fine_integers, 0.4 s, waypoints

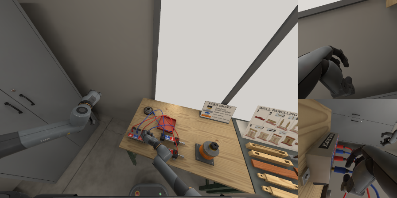R 502 12 86, 92 7 -39, 6 95 31, 8, tips 18 29 108, 25 63 109, 6 44 75, -13 41 67. L 597 380 400, 62 69 -39, -78 59 -19, 14, tips 18 -25 108, 26 -68 109, 6 -44 75, -13 -40 67. Base. Camera 131 0 853, 70 0 -71, 0 -100 0
50243,1242,8561,2635,19643,2721,795,1753,2881,10766,2540,6297,10926,560,4356,7479,-1314,4059,6666,59725,37977,39980,-9938,17251,4137,1409,1772,-2521,10804,2586,-6769,10889,560,-4391,7503,-1312,-4043,6696,0,0,0

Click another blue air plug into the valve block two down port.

50497,1145,8455,2638,19641,2723,120,1753,3181,10766,2510,5628,10860,560,4362,7544,-1314,3959,6666,59736,37948,39974,-9937,17252,4138,1425,1766,-2527,10805,2595,-6763,10893,560,-4419,7481,-1330,-4090,6625,-1,0,2
